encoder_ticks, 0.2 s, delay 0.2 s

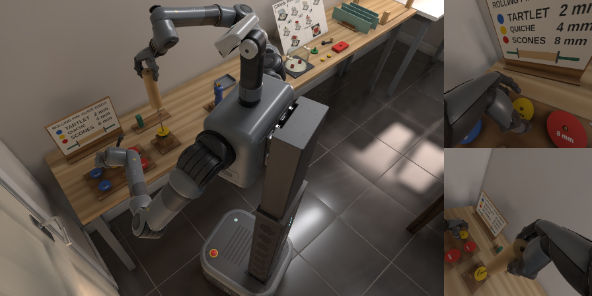R joints 81 62 -52 111 -110 88 -120, 519 -55 1211, 0 0 -100, 100 7 0, 39, tips 17 17 124, 26 74 124, 6 72 124, -13 42 57. L joints 18 35 -40 90 12 -51 85, 630 179 844, 14 -41 -90, -89 -46 7, 43, tips 17 -6 124, 27 -86 125, 6 -44 75, -13 -41 67. Torso joints 738. Base. Camera -250 593 1974, 35 -51 -78, -84 -54 -2
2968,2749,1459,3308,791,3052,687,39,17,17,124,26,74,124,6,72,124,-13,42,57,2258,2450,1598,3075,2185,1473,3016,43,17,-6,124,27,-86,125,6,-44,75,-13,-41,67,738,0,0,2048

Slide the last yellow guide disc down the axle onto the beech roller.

2885,2742,1396,3354,692,2976,741,24,20,54,111,24,53,119,6,52,117,-13,41,58,2253,2436,1593,3045,2169,1499,3019,37,17,-9,124,27,-81,125,6,-44,75,-13,-41,66,738,0,0,2048
